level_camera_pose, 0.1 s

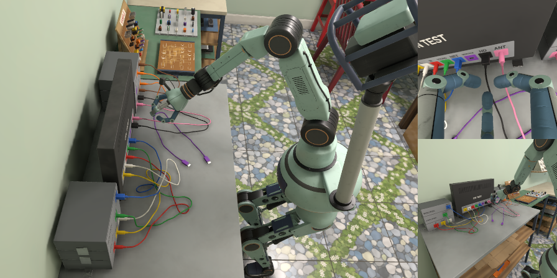R -120 1005 1048, -76 62 -21, 30 62 72, 23, tips 0 -19 133, 17 10 133, -17 10 133. Base. Camera 1123, 7 73 68, 100 -9 0
R470751512424562479530562572023t500500500i500500500m500500500 B500500500

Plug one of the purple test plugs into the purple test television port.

R472751510426562474519556581023
